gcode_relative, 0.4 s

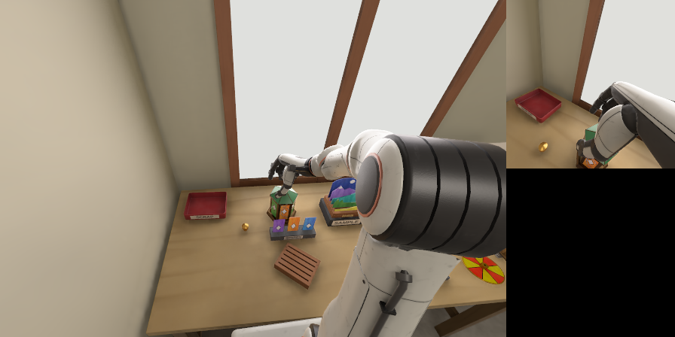R 612 -10 228, 6 37 -93, 99 12 11, 46, tips 21 22 177, 21 116 178, 9 62 105, -14 57 94, -30 55 84. Base. Camera 26 146 819, 76 -9 -64, -12 -99 0

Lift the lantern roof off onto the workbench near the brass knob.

G91 G1 X18.7 Y-61.4 Z-0.5 A5.4 B3.3 C-18.5 S38.4
M100 (thumb) 0.1 2.4 0.0
M100 (index) 0.0 -3.5 0.0
